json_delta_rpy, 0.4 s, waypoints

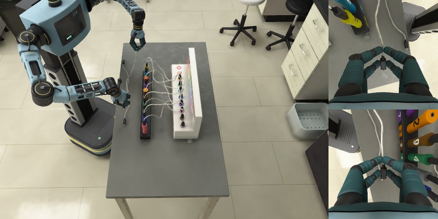R 461 -93 115, 1 32 -95, 92 37 13, 0, tips 19 -7 129, 19 5 128, -19 13 131, -19 -12 131. L 311 290 156, 2 -22 -97, -98 -21 3, 0, tips 18 8 130, 19 -8 129, -19 -12 131, -19 13 131. Base. Camera 1104 -764 1306, -28 50 -82, 87 49 0

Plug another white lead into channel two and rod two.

{"right": {"position": {"x": -8.8, "y": 12.7, "z": 52.8}, "rotation": {"roll": 20.9, "pitch": 4.7, "yaw": -12.4}, "thumb": {"thumb_x": 0.0, "thumb_y": 12.5, "thumb_z": -6.5}, "index": {"index_x": 0.0, "index_y": -18.0, "index_z": -10.9}, "middle": {"middle_x": 0.0, "middle_y": -30.0, "middle_z": -16.0}, "ring": {"ring_x": 0.0, "ring_y": 28.0, "ring_z": -16.0}}, "left": {"position": {"x": 20.9, "y": -5.9, "z": 86.6}, "rotation": {"roll": -13.8, "pitch": -9.1, "yaw": 0.7}, "thumb": {"thumb_x": 0.1, "thumb_y": -11.4, "thumb_z": -5.9}, "index": {"index_x": 0.0, "index_y": 16.2, "index_z": -9.0}, "middle": {"middle_x": 0.0, "middle_y": 24.6, "middle_z": -12.6}, "ring": {"ring_x": 0.0, "ring_y": -23.5, "ring_z": -11.6}}, "base": {"forward": -0.1, "left": 0.0, "turn_left": 0.0}}
